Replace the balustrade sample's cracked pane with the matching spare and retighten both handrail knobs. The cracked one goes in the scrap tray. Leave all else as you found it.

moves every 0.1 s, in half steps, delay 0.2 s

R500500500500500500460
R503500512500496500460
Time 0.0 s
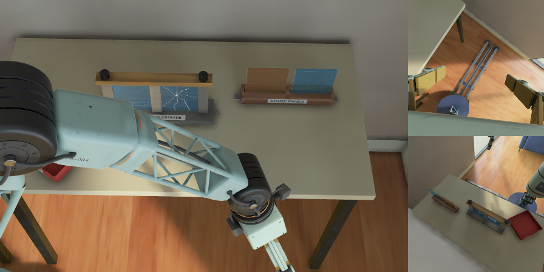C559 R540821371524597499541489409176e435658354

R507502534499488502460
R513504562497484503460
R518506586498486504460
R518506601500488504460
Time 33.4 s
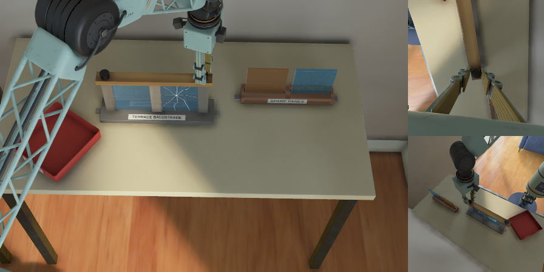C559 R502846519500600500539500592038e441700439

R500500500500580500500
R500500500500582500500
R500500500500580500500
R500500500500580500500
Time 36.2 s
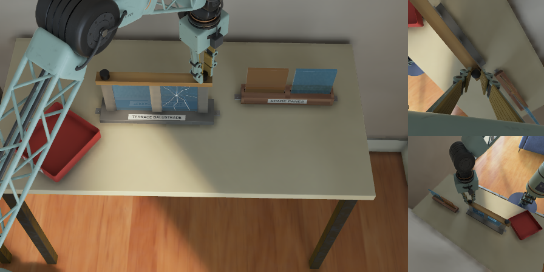C559 R502846519500600500567500574029e441700439

R500500500500420500500
R500500500500420500500
R500500500500420500500
R500500500500420500500
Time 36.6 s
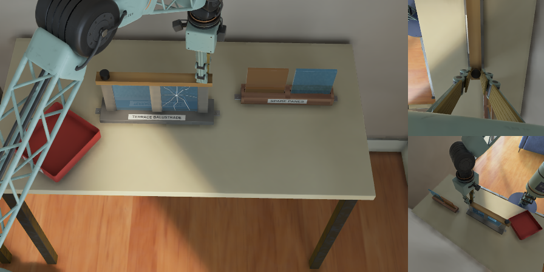C559 R502846519500600500512500599029e441700439

R500500500500418500500
R500500500500418500500
R500500500500420500500
R500500500500420500500
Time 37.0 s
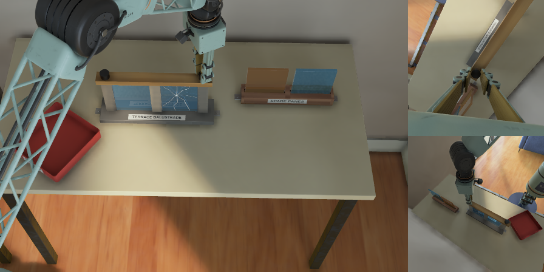C559 R502846519500600500452500588029e441700439

R500500500500420500500
R500500500500418500500
R500500500500418500500
R500500500500420500500
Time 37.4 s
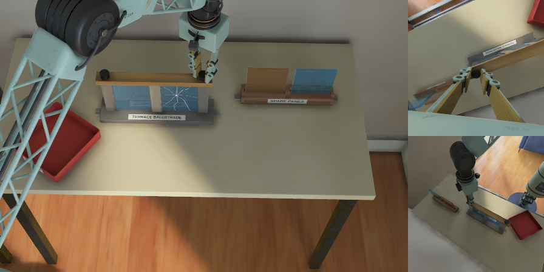C559 R502846519500600500410500544029e441700439

R500500500500420500500
R500500500500420500500
R500500500500420500500
R500500500500418500500
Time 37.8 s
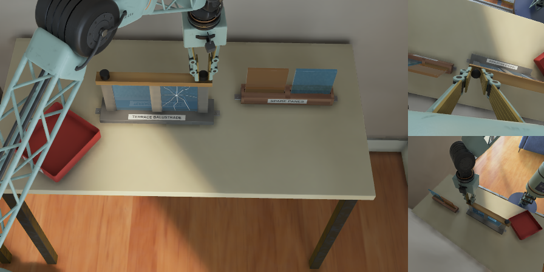C559 R502846519500600500401500483029e441700438

R500500500500418500500
R500500500500420500500
R500500500500420500500
R500500500500420500500
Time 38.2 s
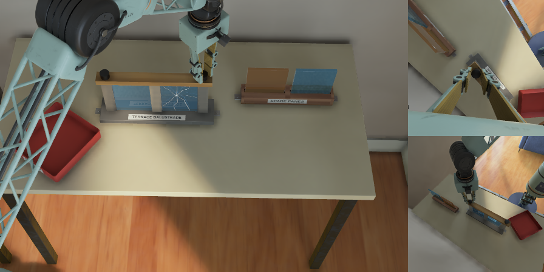C559 R502846519500600500430500429029e441700438

R500500500500420500500
R500498500500418500500
R500498500500420500500
R500498500500420500500
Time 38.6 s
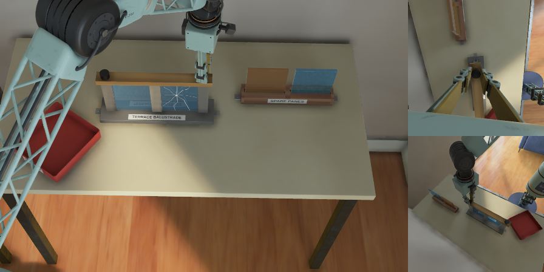C559 R502846519500600500484500401029e441700439

R500498500500418500500
R500496500500420500500
R500496500500430500500
R500498500500460500500
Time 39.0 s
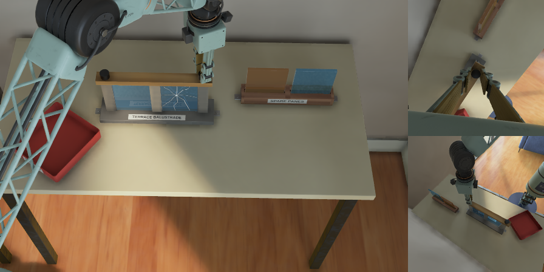C559 R502845519500600500545500411029e441700439

hold
hold
R501476498500502500500
R499456493500510500500
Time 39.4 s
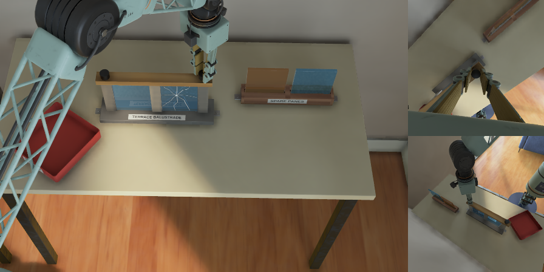C559 R502845519500600500566500425029e441700438

R495456472500534500500
R492476453500558500500
R488492441500570500500
R487498438499574502500
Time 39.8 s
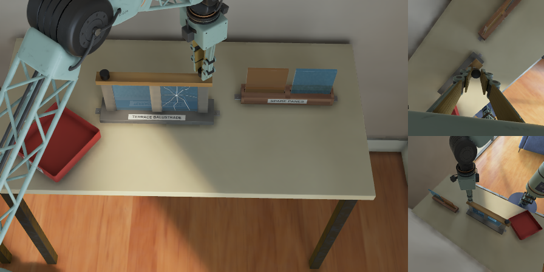C559 R501838515500600500551500414029e439695435

R489506443497574501500
R490512446497574501500
R490518452497574501500
R492524457499574502500
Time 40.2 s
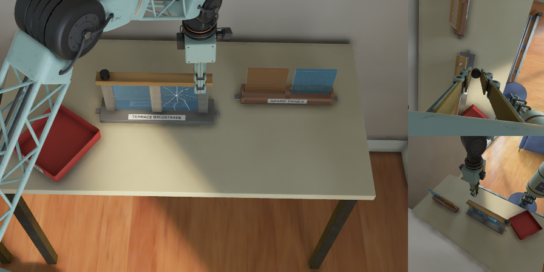C559 R499838503501600501497501400029e437687427

R494534463499574502500
R493540465497574501500
R495544470497574501500
R496550474499574502500
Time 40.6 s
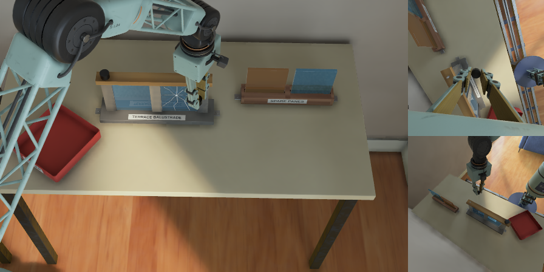C559 R497844493500600501444501417029e438685423

R497554477500574500500
R495556481500574500500
R495556481500574500500
R495558481498574499500
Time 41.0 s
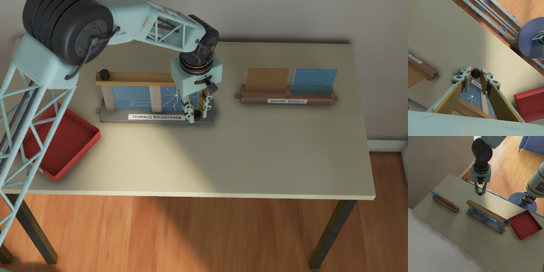C559 R496856488500600500408500461029e441688424

R495558481500574500500
R497556481500574500500
R498556480500574500500
R497558481500574500500
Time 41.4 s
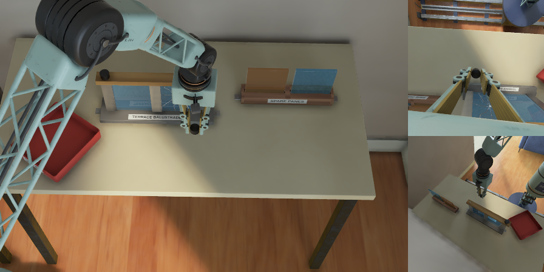C559 R496869483500600500401500517029e445693427

R495558481500574500500
R495558481500574500500
R496558483501566498500
R497556486500554500500
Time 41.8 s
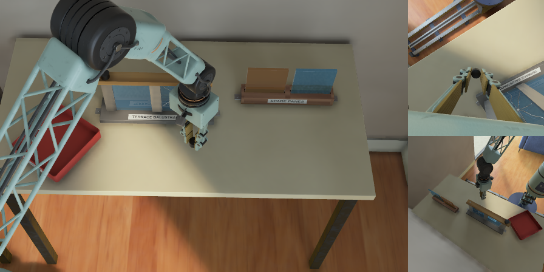C559 R495882479499600500426499568029e450699430

R498552490500534500500
R500542496500514500500
R500526500501504498500
R500510500501502498517
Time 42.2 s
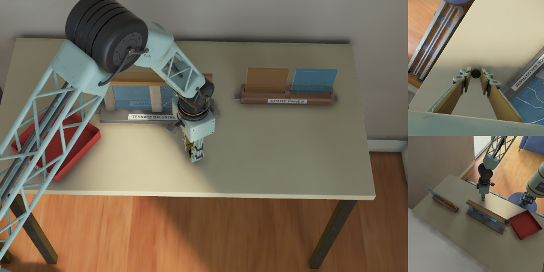C559 R494894476499600500454500589029e454706433

hold
R500502500
hold
hold
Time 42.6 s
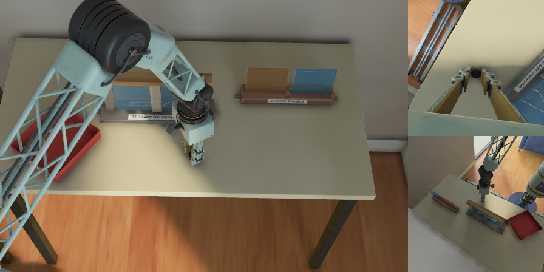C559 R494896476500600500455500589039e455708435

hold
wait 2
R500472500500514500504
R497442503500532500500
R477416512500548500500
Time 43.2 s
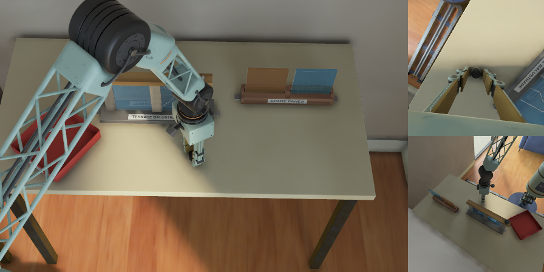C559 R494896477500600501455500589046e456708435

R457410525499560502500
R440410533497564501500
R433416539497562501500
R430420542499562502500
